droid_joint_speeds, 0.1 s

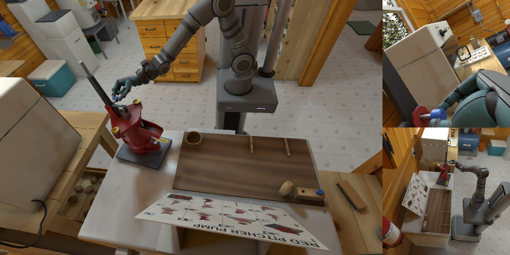R joints 85 17 22 113 153 28 -84, 369 -477 282, 94 -20 -27, -21 -98 0, 5, tips 13 27 104, 13 51 105, 5 38 52. Torso joints 580. Base. Camera 846 -90 722, -61 -15 -78, -13 99 -9

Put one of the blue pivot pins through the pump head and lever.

[-0.13, 0.09, -0.04, -0.12, 0.15, -0.05, -0.13, 1.00, 0.000, 0.000, 0.000, 0.000, 0.000, 0.000, 0.000, 0.000, 0.000, 0.000, 0.000, 0.000, 0.00]
